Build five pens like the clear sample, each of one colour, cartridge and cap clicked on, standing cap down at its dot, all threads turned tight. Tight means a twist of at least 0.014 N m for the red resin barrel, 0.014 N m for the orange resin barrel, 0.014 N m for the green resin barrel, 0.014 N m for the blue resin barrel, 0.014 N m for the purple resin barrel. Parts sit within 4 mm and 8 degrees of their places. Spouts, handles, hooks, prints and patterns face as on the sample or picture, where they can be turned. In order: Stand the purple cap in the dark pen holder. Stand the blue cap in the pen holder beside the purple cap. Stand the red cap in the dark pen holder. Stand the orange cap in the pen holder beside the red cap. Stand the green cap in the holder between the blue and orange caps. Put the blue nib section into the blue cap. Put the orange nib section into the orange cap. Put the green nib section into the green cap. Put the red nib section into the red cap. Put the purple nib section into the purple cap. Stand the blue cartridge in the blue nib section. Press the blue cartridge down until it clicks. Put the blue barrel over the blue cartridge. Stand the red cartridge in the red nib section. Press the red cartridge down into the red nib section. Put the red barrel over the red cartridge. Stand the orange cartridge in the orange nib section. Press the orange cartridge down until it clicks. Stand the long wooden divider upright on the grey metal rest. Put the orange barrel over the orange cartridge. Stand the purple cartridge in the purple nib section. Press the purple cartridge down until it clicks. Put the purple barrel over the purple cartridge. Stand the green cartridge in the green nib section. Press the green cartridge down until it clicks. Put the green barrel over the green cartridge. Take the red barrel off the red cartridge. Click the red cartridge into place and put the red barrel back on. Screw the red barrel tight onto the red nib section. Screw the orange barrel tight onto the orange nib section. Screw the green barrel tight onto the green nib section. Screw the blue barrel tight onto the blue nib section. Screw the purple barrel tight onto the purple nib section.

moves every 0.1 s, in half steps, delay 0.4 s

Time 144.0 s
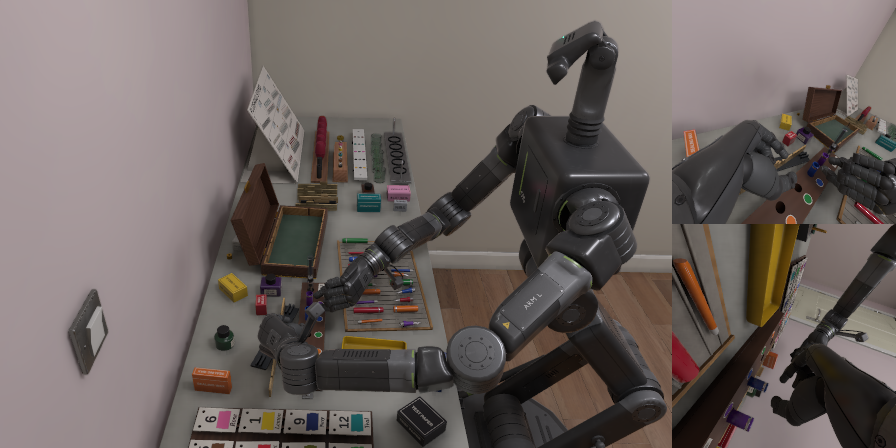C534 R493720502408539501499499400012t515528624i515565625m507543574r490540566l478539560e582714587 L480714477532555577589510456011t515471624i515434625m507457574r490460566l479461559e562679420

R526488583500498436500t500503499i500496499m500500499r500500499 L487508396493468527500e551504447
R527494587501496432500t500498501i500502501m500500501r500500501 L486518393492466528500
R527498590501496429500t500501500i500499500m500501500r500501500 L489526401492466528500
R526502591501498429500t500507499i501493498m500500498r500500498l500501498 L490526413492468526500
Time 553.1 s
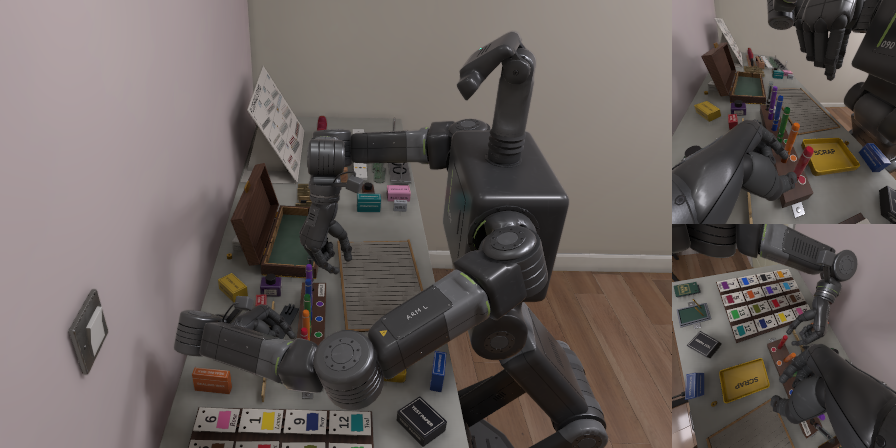C534 R502680482543590507423541450011t516529625i515565626m507544574r490540566l479539560e499652567 L480716462575567499499500400011t515472624i515435626m506457574r490460566l478461559e508671405

R465562447495536543500e503484433
R477566467495524531500e503502456
R488560483496512518500e502534474
R497540494e501536490
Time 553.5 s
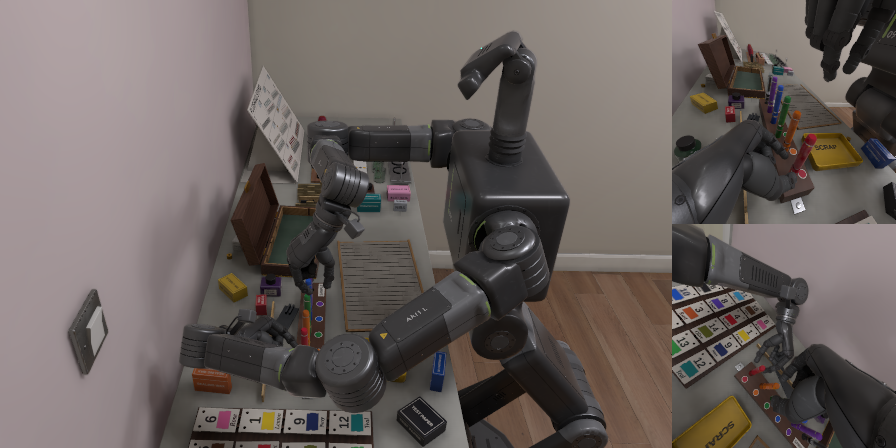C534 R491686468515599504403515481011t516529625i515565626m507544574r490540566l479539560e498643549 L480719462575566499499500400011t515472624i515435626m506457574r490460566l478461559e509672406

R501518501497502503500
hold
hold
hold
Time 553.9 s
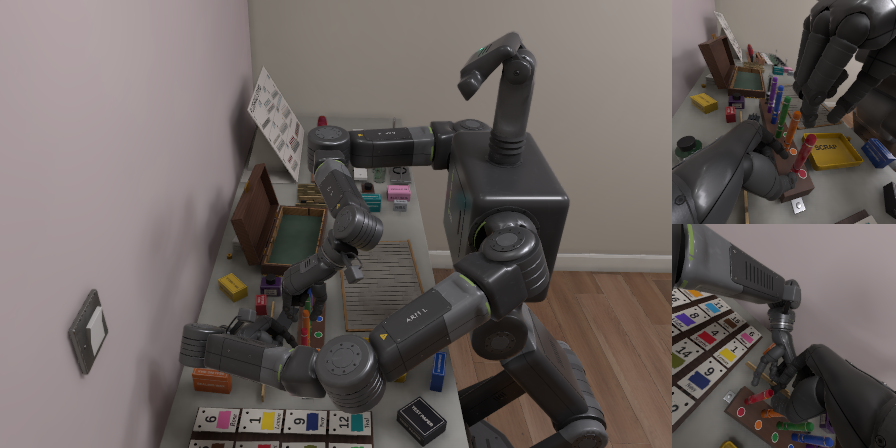C534 R486697462500600501400500491011t516529625i515565626m507544574r490540566l479539560e498647543 L480719462575567499499500400011t515472624i515435626m506457574r490460566l478461559e509672406

hold
R503498503
R503498506 L502498504
hold
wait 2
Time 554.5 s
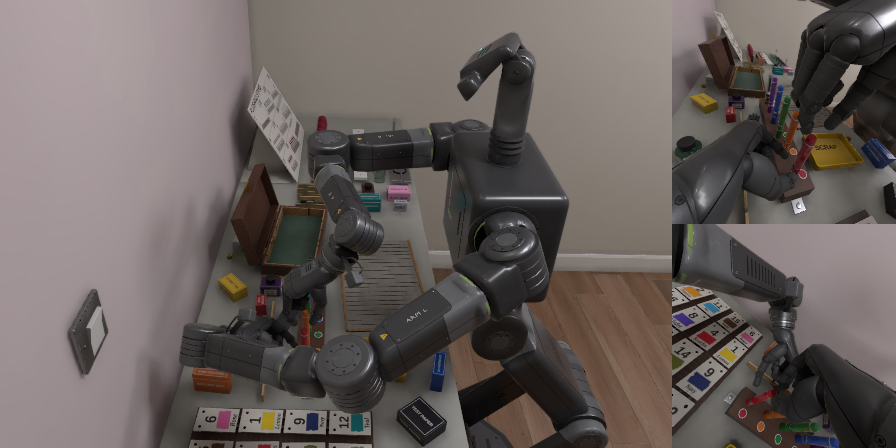C534 R486697462499600500400499492011t516529625i515565626m507544574r490540566l479539560e498647543 L480719462575567499499500400011t515472624i515435626m506457574r490460566l478461559e509672406

R501506501500492500500 L514508500500488500500
R501516501500484500500 L527520498499478501500
R503526503501478499500 L534528496499474501500
R504528501501476499500e500528520 L532524498501478501500
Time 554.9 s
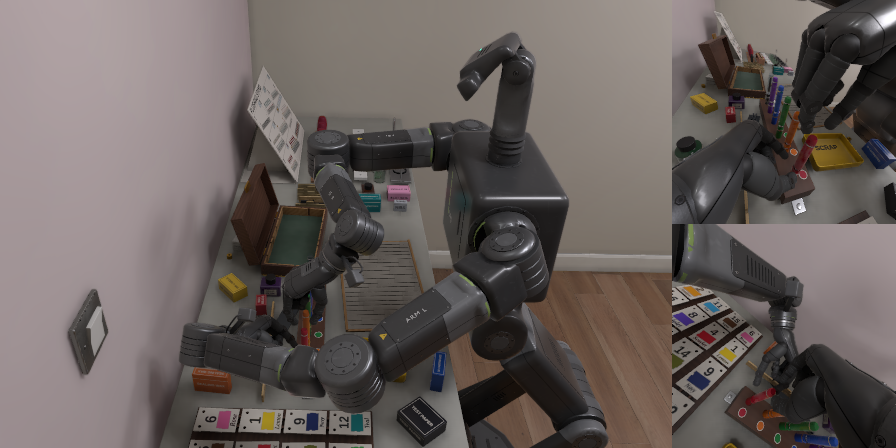C534 R487697463499600500400499492011t516529625i515565626m507544574r490540566l479539560e498647543 L480719462575567499499500400011t515472624i515435626m506457574r490460566l478461559e509672406

R503524503500482500500e502536516 L520514500500486500500
R500518503497490500500e503536511 L510504501500494500500
R500510503e503522503
R501502501500498500500 L501498501
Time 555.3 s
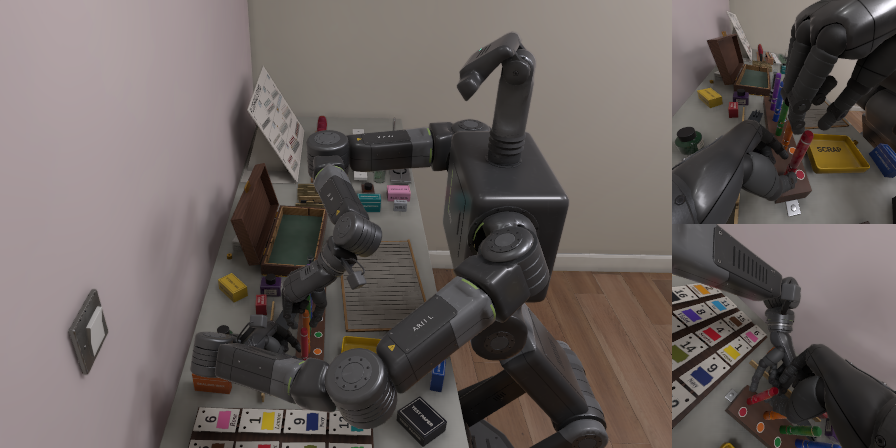C534 R487701463500600501402500481011t516529625i515565626m507544574r490540566l479539560e498650546 L485723462574567509512500401011t515472624i515435626m506457574r490460566l478461559e516675397

hold
L501498501
hold
R503498503t499505500i500493500 Lt500495500i501507499
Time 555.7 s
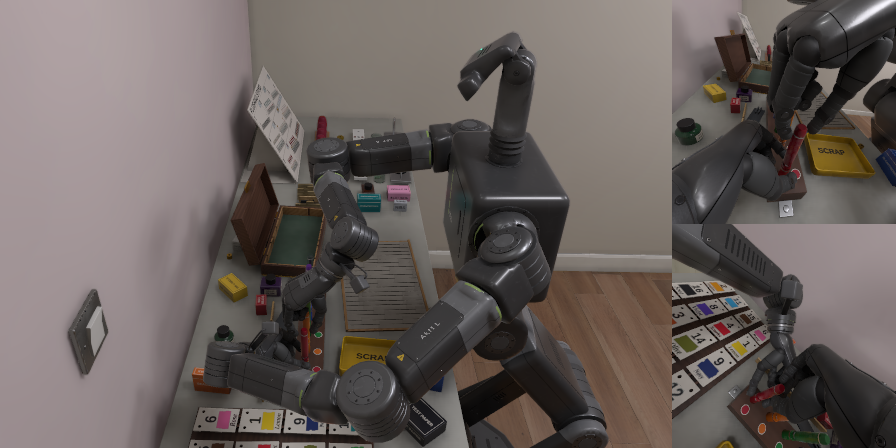C534 R486705463500600500403500475011t516529625i515565626m507544574r490540566l479539560e498655548 L486725462573567512516500401011t515472624i515435626m506457574r490460566l478461559e517675395

hold
Rt500506500i501493500 Lt500495500i501507500
Rt500505500i501493500 Lt500496500i500505500
Rt501503499i501495499 Lt500497499i500503499
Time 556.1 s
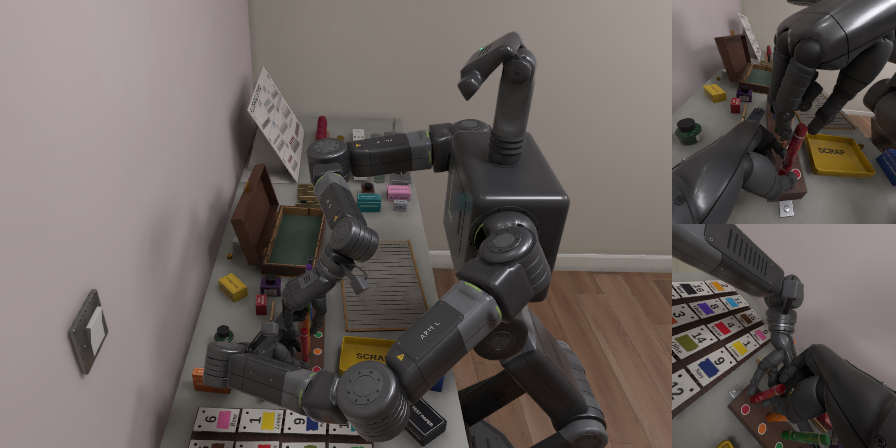C534 R487705463500600500403500474010t515529625i515564626m507544574r490540566l479539560e498655548 L486725462573567512516500401010t515471624i515436626m506457574r490460566l478461559e517675395

Rt500507497i501491496m500500498r500500498l500501498 Lt501493498i501507497m500500498r500500498l501500498
Rt501512496i502488495m500500497r500500497l501500497 Lt501489496i502510496m500500497r500500497
Rt501513496 Ll501499497
Rt501511497i502491497m500500497r500500497l501500497 Lt501488497i502511497m500500497r500500497
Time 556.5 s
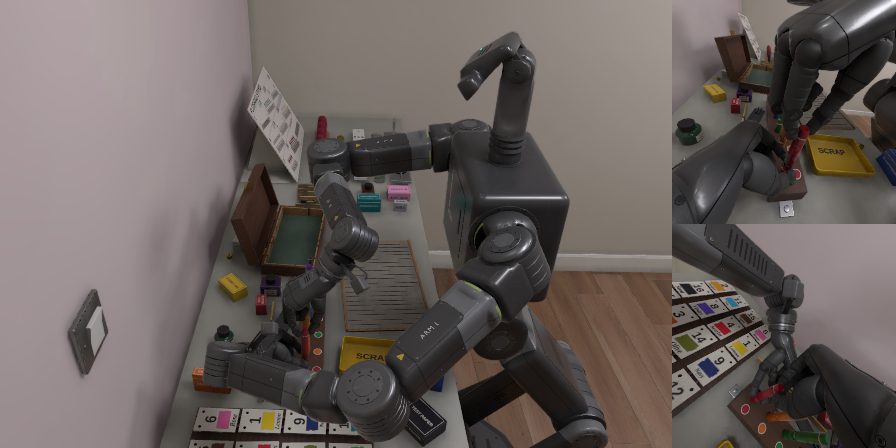C534 R487705463500600500403500474003t515533625i516559627m507544574r490540566l479539560e498655548 L486725462573567512516500401004t515468625i516441626m506457574r490460566l478461559e517675395

Rt501506498i501494498m500500497r500500497 Lm500500497r500500497l501500497
Rt500504499i500495499m500500497l500500498 Li501511496m500500497l500500498
Rm500500497r500501498l500501498 Lm500500497r500500497l500500498
Rm500500497 Lm500500497l500500498
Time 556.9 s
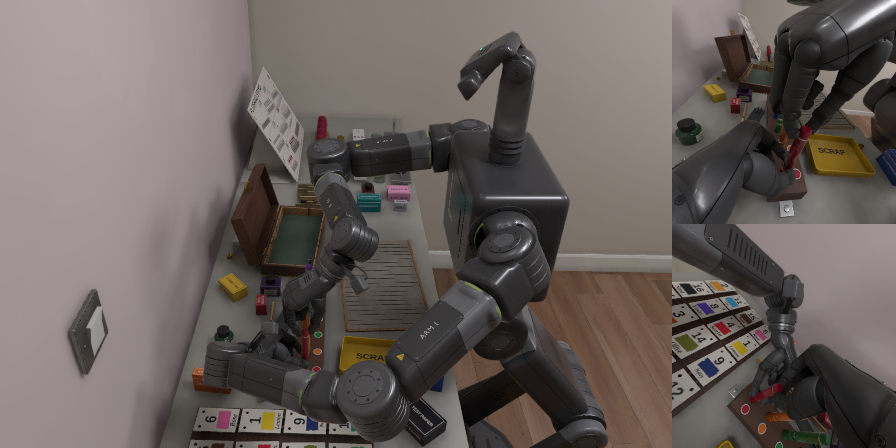C534 R487705463500600500403500474001t515534624i516557625m507544571r490540563l479539557e498655548 L486725462573567512516500401003t515467624i516441625m506456571r490460563l479460557e517675395

Ri501495498l500501499
Rt501504499i501496499m500500499 Lm500500497r500499497l500499498
Rt500502500i500499500m500500501
Rt500499500i500501500
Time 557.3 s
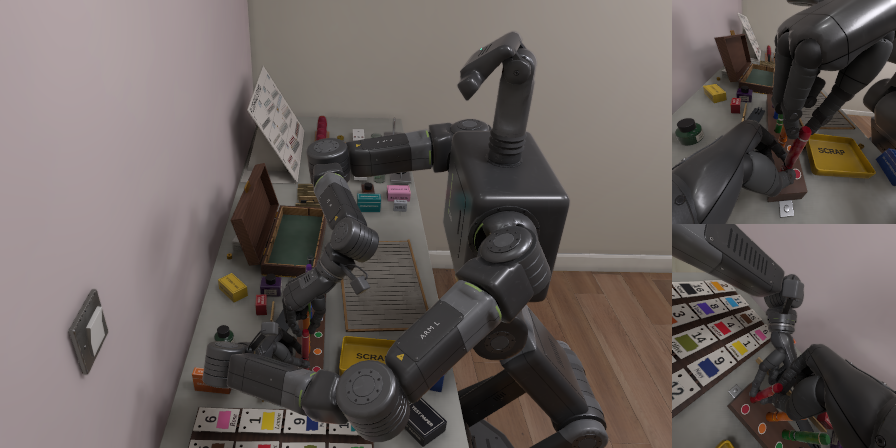C534 R487705463500600500403500474003t515533624i516558626m507544568r490541560l479540554e498655548 L486725462573567512516500401003t515467625i516442625m506456568r490460559l479460554e517675395

Ri500501500 Lm500499497r499499499l500499499
Rt500498500i500502500
Rt500497500i499503500
Rt500495500i499506500m500500501r500500501l500499501 Lr500498499
Rt500497500m500500502r500500502l500500502
Rt501500500i500503500r500500504l500500503
Rt500501500m499500502l500500503
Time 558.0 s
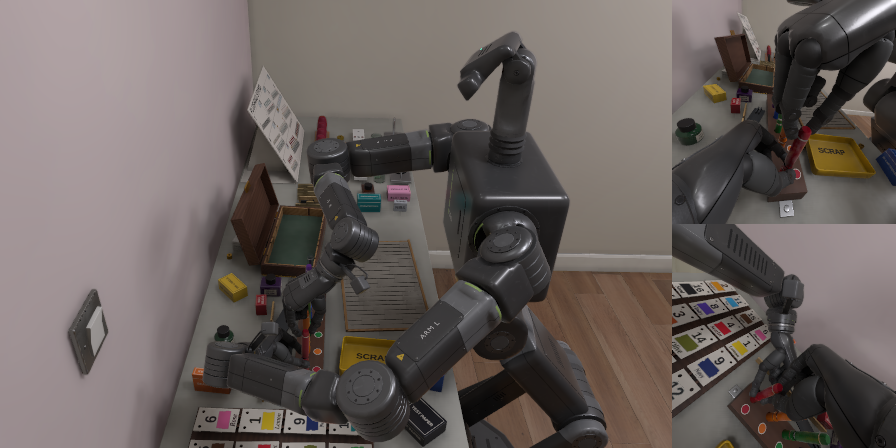C534 R487705463500600500403500474006t515532625i516560626m507544568r490541560l479540554e498655548 L486725462573567512516500401003t515467625i516442625m506455563r490458556l478459551e517675395

R501498501m499500502r499500503
R501498499l500500502
R504498496m500500502r500500502
R504498496m500500502
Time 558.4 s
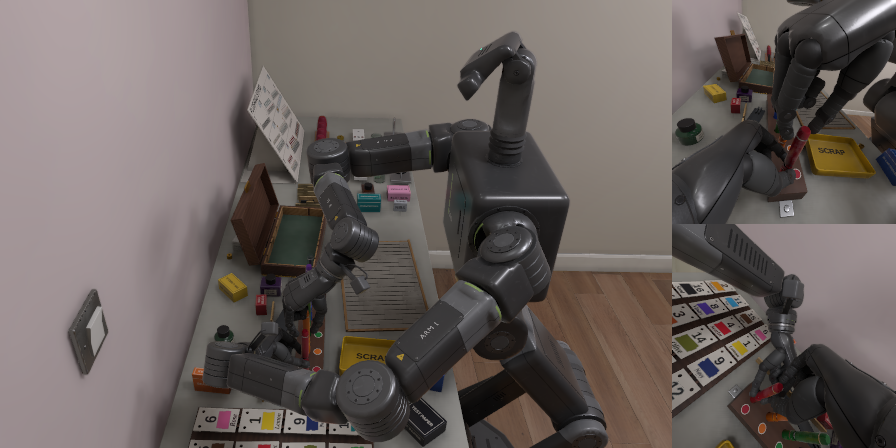C534 R487705463500600500403500474011t515529625i515565626m507544570r490541563l478540556e498655548 L486725462573567512516500401003t515467625i516442625m506455563r490457556l478459551e517675395

Rm500500502l501499501
Rm500500502
hold
hold
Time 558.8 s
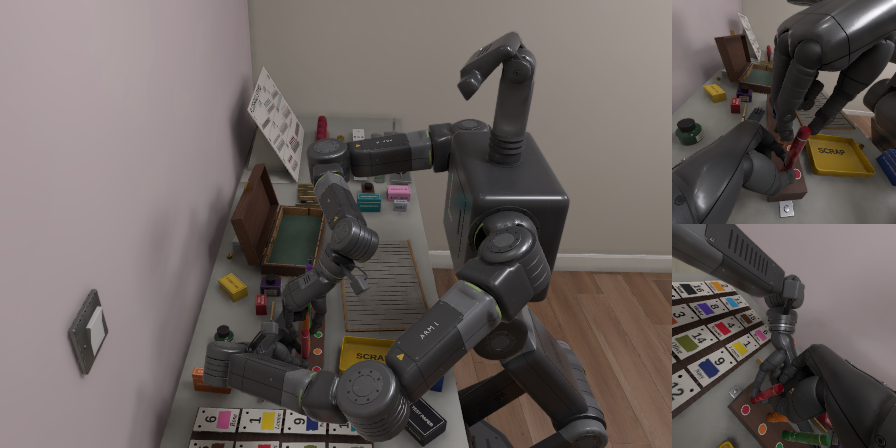C534 R487705462500600500403500474011t515529625i515565626m506544572r490541565l478540559e498655547 L486725462573567512516500401003t515467625i516442625m506455563r490457556l478459551e517675395

Rt500506500i500493500
hold
Rt500506500i501492500
Rt500501499i501494499
Rt500505498i501492497
Rt501510497i502489496m500500497r500500497l500500498
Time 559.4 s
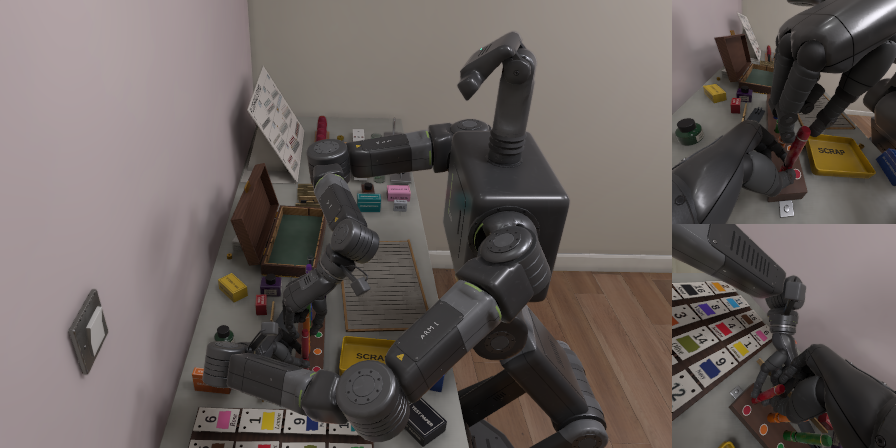C534 R487705462500600500403500474007t515531625i515562626m506544574r490541566l479539559e498655547 L486725462573567512516500401003t515467625i516442625m506455563r490457556l478459551e517675395

Rt502515496i502488496
Ri502489496m500500497l501500497
Rm500500497r500500497l501501497
Rt501512496i502487495m500500497
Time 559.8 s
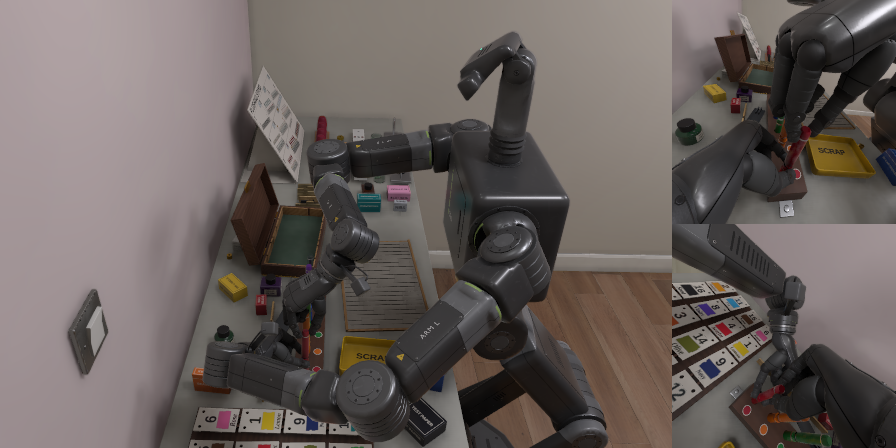C534 R487705462500600500403500474004t515532625i516558626m506544574r490541566l479539559e498655547 L486725462573567512516500401003t515467625i516442625m506455563r490457556l478459551e517675395

Rm500500497r500500497l500500498
Ri502488496m500500497r500500497l500500498
hold
R503496503m500500497r500501497l500501498
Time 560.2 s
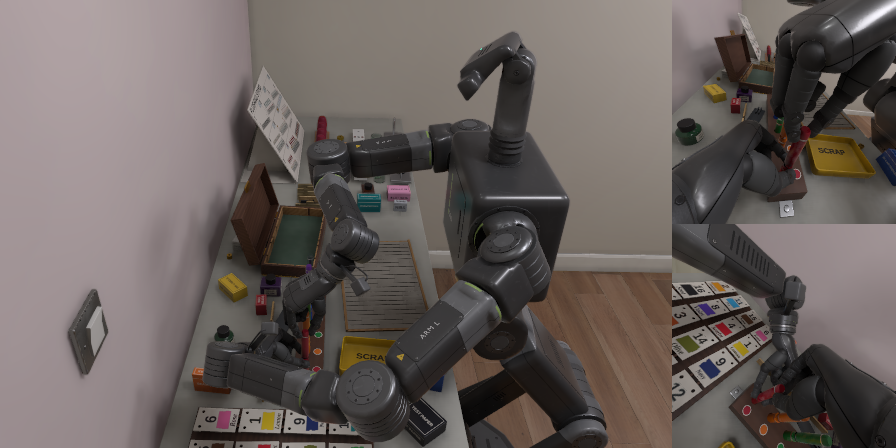C534 R487705462500600500403500474003t515534625i516558626m506544570r490541562l479540556e498655547 L486725462573567512516500401003t515467625i516442625m506455563r490457556l478459551e517675395

R501486501
R503476500m500500497l500501498
R504462498m500500497r499501499
R506452500
